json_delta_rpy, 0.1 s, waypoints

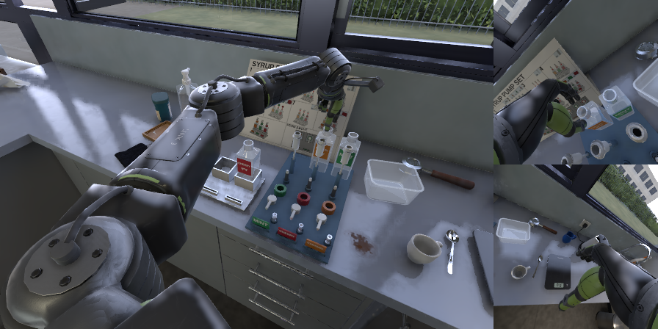R 585 -108 372, 0 0 -100, 100 0 0, 96, tips 15 -12 123, 21 106 124, 4 106 125, -13 107 122, -28 104 102. L 701 375 188, 0 0 -100, -94 -35 0, 42, tips 15 -18 124, 24 -76 126, 6 -75 125, -10 -40 66, -21 -39 60. Base. Head 48 41. Camera 82 64 578, 50 56 -66, 74 -67 0

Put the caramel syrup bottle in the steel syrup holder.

{"right": {"position": {"x": -0.2, "y": -0.1, "z": 0.2}, "rotation": {"roll": 0.0, "pitch": -0.1, "yaw": 0.0}}, "left": {"position": {"x": -0.1, "y": 0.8, "z": -25.7}, "grip": 0.18, "thumb": {"thumb_x": 0.1, "thumb_y": -13.1, "thumb_z": 0.0}, "index": {"index_x": 0.0, "index_y": 13.7, "index_z": 0.0}, "middle": {"middle_x": 0.0, "middle_y": 12.0, "middle_z": 0.0}, "ring": {"ring_x": 0.0, "ring_y": -0.1, "ring_z": -0.2}, "little": {"little_x": 0.4, "little_y": -0.5, "little_z": -0.4}}, "base": {"forward": -0.3, "left": -0.2, "turn_left": -0.1}, "head": {"pan": -0.9, "tilt": 0.1}}
